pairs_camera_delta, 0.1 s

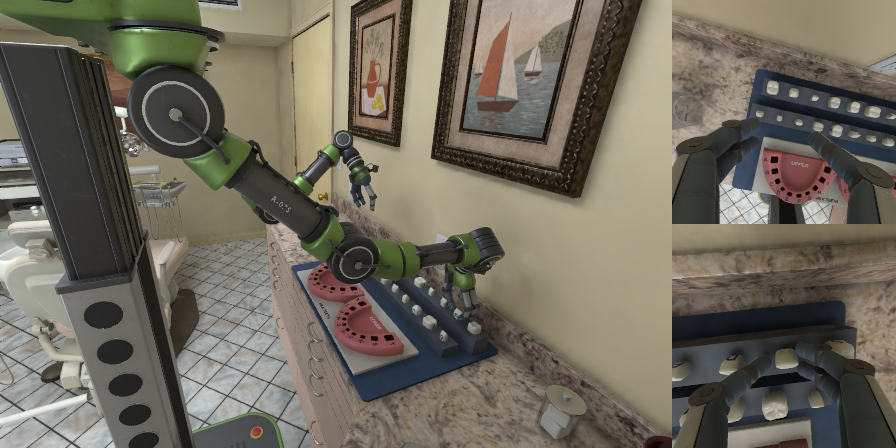R 345 244 889, 9 94 34, 37 29 -88, 26, tips 0 -22 145, 12 21 146, -12 21 146. L 112 -72 1166, 23 86 45, 50 29 -82, 52, tips 0 35 145, 12 -34 147, -12 -34 147. Base. Camera 634, 1 -93 -37

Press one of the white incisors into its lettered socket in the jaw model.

R: position x=+0 y=+2 z=+1 grip=-7 thumb thumb_x=+0 thumb_y=+4 thumb_z=+0 index index_x=+0 index_y=-4 index_z=+0 middle middle_x=+0 middle_y=-4 middle_z=+0 | L: position x=+0 y=+0 z=+0 grip=+1 thumb thumb_x=+0 thumb_y=+1 thumb_z=+0 index index_x=+0 index_y=+0 index_z=-1 middle middle_x=+0 middle_y=+0 middle_z=-1 | base forward=+0 left=+0 turn_left=+0.0
